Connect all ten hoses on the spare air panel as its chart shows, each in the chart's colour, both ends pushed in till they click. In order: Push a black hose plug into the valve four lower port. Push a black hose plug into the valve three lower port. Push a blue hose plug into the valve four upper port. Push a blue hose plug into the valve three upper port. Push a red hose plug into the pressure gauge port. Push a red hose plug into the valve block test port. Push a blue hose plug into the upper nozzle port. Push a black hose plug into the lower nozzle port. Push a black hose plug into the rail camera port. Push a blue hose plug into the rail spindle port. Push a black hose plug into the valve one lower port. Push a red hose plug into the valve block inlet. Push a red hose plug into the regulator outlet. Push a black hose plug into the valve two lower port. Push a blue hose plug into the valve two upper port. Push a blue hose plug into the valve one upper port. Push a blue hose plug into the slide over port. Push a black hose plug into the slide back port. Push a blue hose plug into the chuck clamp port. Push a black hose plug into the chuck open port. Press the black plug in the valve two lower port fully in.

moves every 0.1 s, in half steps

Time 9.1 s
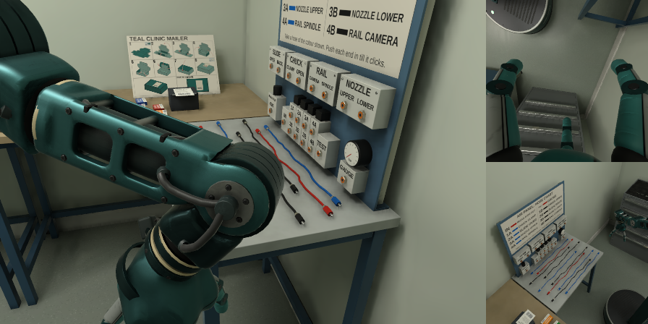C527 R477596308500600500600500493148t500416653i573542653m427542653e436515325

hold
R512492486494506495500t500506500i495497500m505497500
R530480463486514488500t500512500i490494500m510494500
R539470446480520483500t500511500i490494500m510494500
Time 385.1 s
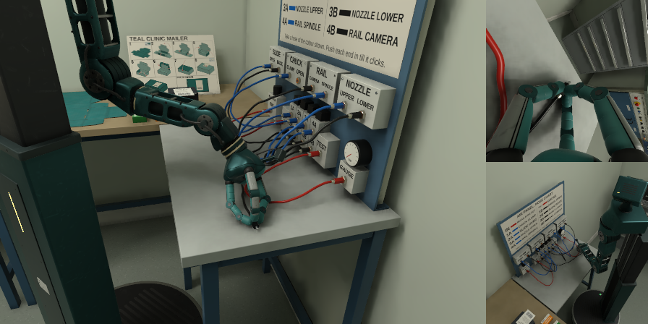C527 R503610391521564426425462446001t500488650i502501646m490506651e417547440

R498512501
Rm535480467
Rt500526482
hold
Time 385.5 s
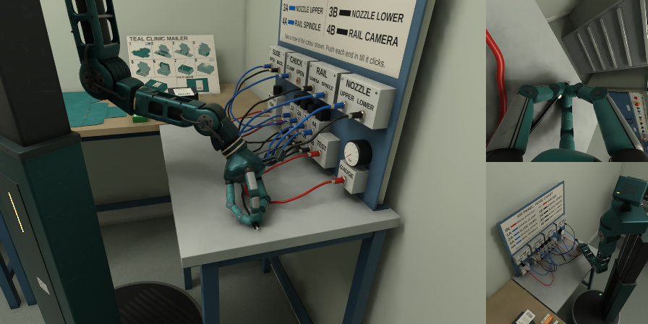C527 R503610391521563426425462446000t500489650i501501645m490506651e417547440

hold
R498510501
R498506501
R495496504
R492482506
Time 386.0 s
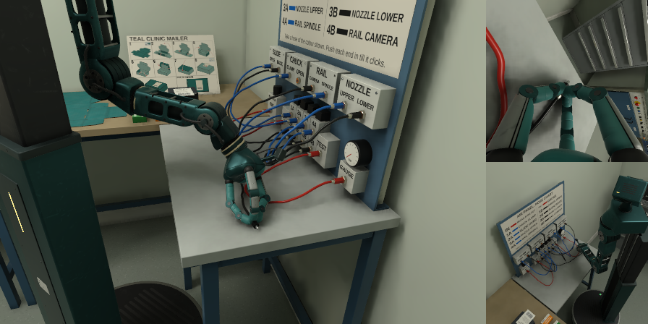C527 R502609391520564426425462446000t500489649i500500645m490506651e416547440

R482462519505490506500
R470448533511478512500t500521487i482489483m531482474
R454444549514472515500t500518489i484491487m528484478
R446446561512472516500t500521487i481489483m531482474
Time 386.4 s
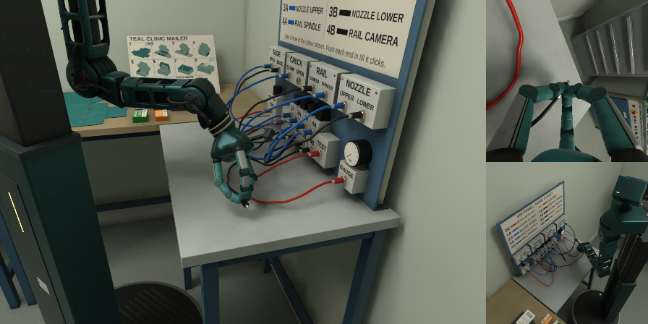C527 R495599400525571435437461433000t500489650i500500645m490506651e408547442

R440452570510472517500t500524484i478487479m534480469
R441458574509472516500t500525482i477487476m535480466
R448458577506470515500t500526482i476486476m536479465
R456456581506470515500
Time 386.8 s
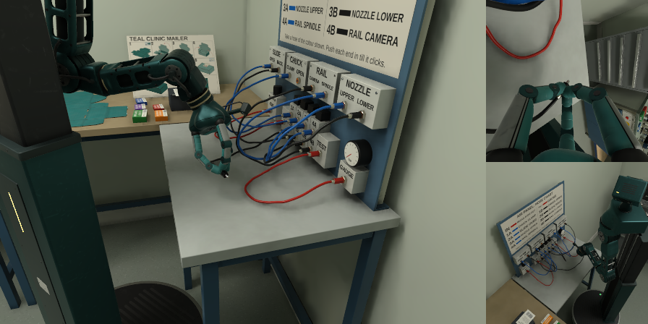C527 R484590416530578445458459419000t500489650i500500645m490506651e395545444

R468454587505470514500t500527481
R477452590504470509500
R488452591503468508500
R498452591502468506500
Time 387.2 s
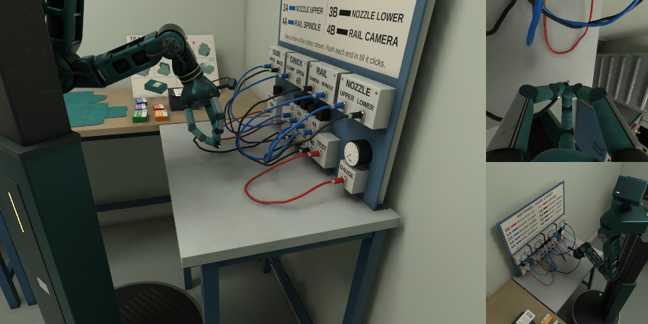C527 R480580435536581454480459411000t500489650i500500645m490506651e391544438

R510452593501466504500
R514452592501466502500
R521452592502466499500
R530454590502468496500
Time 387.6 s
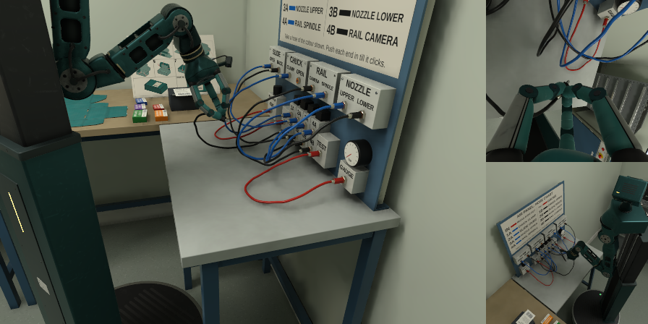C527 R483570454546581464501459409000t500489650i500500645m490506651e401546434

R540456587504466495500
R551460582502466493500
R564466569503466490500
R576470561504468489500
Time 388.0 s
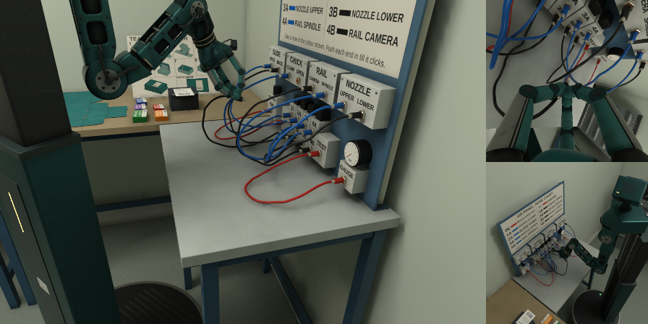C527 R495562470558578478521460411000t500489650i500500645m490506651e416547440

R582472556506468488500t500525483i478487479m534480469
R584476552508468487500t500520488i484491486m528484477
R583480548508468487500t500519489i485491488m527484479
R581482544508468484500t500520488i484490486m529483477
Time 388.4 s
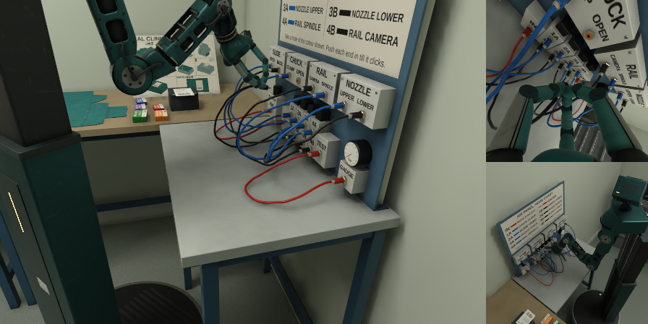C527 R513557481568573496537461416000t500489650i500500645m490506651e429546446

R573486540509468486500t500523485i480489482m532482472
R564492535509470486500t500526482i477487477m535480467
R551498524509478488500t500527481i476486476m536479465
R539502516507486492500t500525484i479488480m533481470
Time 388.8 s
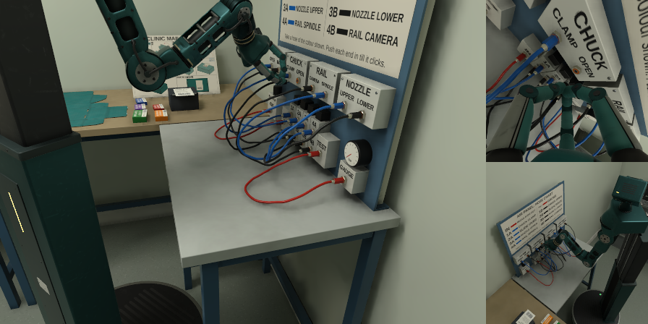C527 R526556488573566514549462422000t500489650i500500645m490506651e437544448

R524502509503492498500t500524484i480488481m533481471
R511500504502496499500t500519489i485491488m527484479
hold
Ri485491487
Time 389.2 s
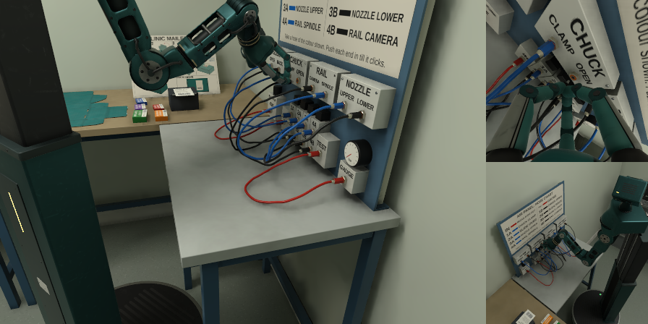C527 R528556489574566516551462423000t500489650i500500646m490506652e440543448

Rt500520488m528484478
hold
R502500499500502500500
R507498502498510504500
R515496506498518507500
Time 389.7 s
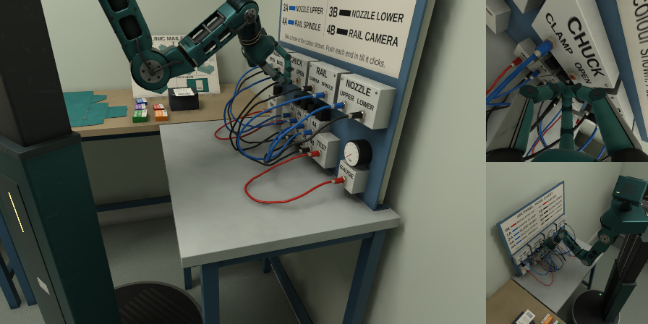C527 R529556489573567513548463421000t500489650i500500646m490506652e440543449

R516496508498514507500
R514498505
R512498503
R514500502
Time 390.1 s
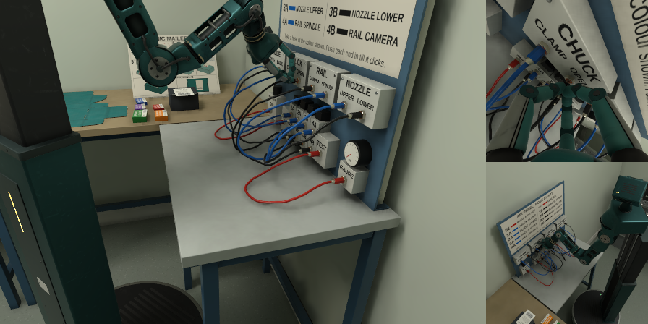C527 R531555490572569509545463419000t500489650i500500646m490506652e444542451

R515500504t500523486i481489483m531482474
R519498506t500526483i478487479m534480469
Rt500528480i476486475m537479464
hold
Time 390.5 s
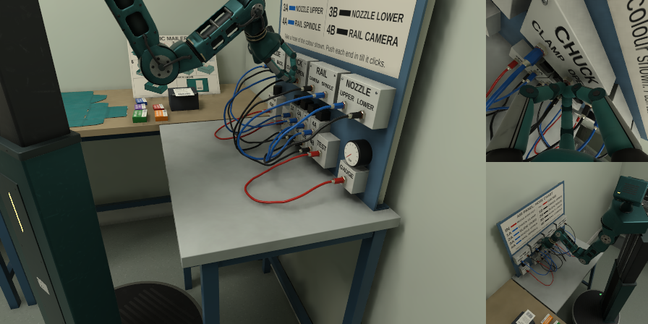C527 R532555490572569509545463419000t500489650i499500645m490506652e446541451

hold
hold
R510500503t500526482i478487478m535480467
R507500502t500515491i489494491m523487482
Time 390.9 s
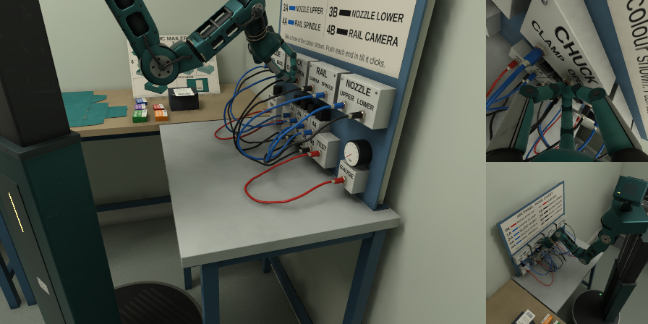C527 R532555490572569509545463419000t500489650i499500645m490506652e446541451

R506500501t500499499i508505503m503498496
Rt500490503i519511507m492505501
R503500500t500489503m491505501
R498502501500500497500m491505502
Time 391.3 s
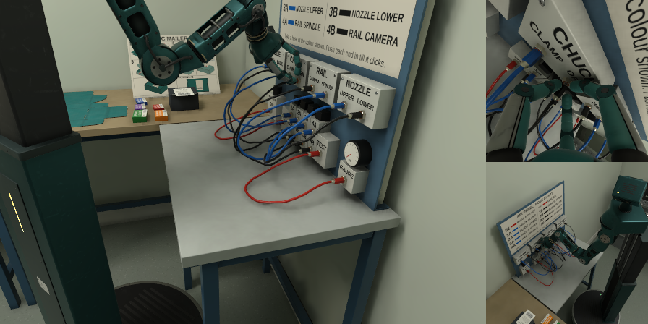C527 R533555490572569509545463419020t500479653i513508651m483510652e445541451

R494504499504498485500t500497500m496502501
R494508499507494472500i506503502
R493512498506492468500t500501500
R493512498508490467500i501501500m501500500
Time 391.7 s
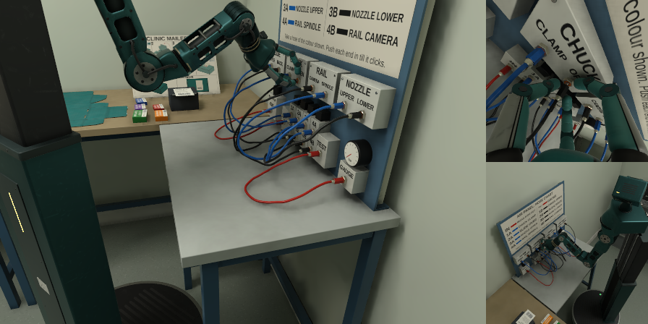C527 R532556490583554514541458419027t500478652i519511653m481511652e436544448

R495510496508490467500
R495512496508492467500
R495510496508492467500
R493512498508492467500
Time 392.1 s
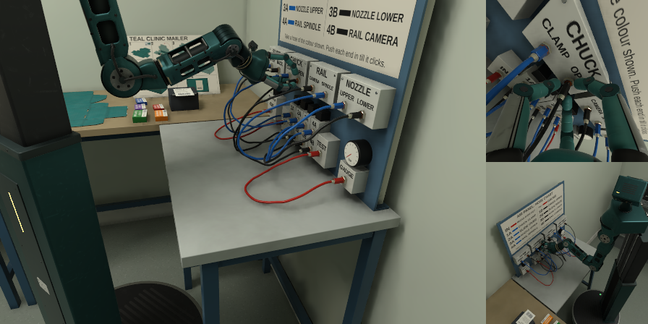C527 R531558490592532522536454419026t500479653i519511652m482511652e425547443

R493512498506492465500
R493512498506492468500
R496506498504496479500
R499502498
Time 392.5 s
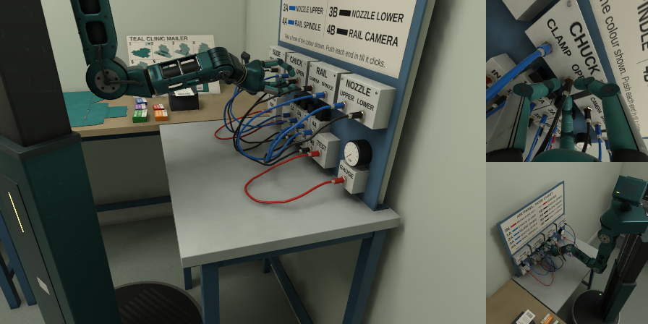C527 R530559489595514527530450418026t500479653i519511652m482511652e418547441

hold
Rt500503500i498499500m502499500
Rt500505500i496498500m504498500
Rt500505500i496498500m504498500
Rt500505500i496498500m504498500
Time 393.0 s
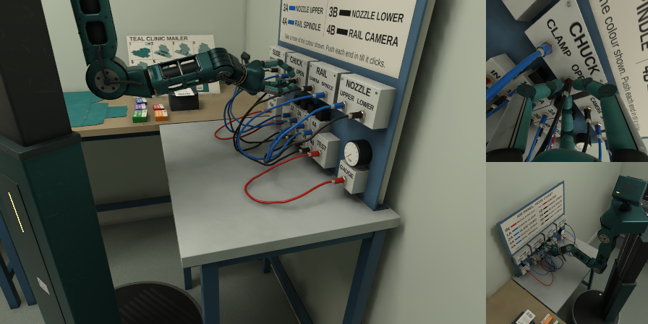C527 R530559490595514527530450418019t500483653i516509652m484509652e417547441

Rt500505500i496498500m504498500
Rt500505500i496498500m504497500
Rt500501500i496497500m505497500
Ri496497500m500500499
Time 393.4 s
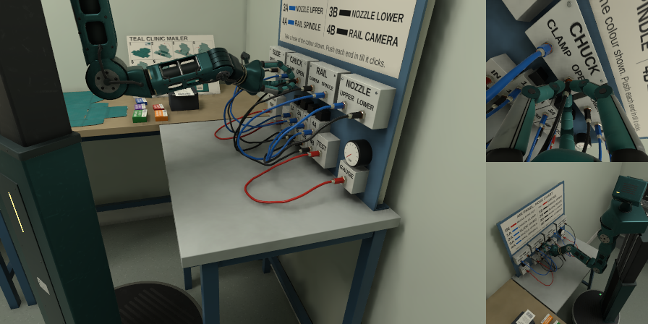C527 R530559490595514527530450419011t500487653i512507653m487507653e417547441

Ri495497500m500500499
Rt500515493i485492491m517490490
Rt500525486i475485480m530483479
Rt500526484i472484476m532482476
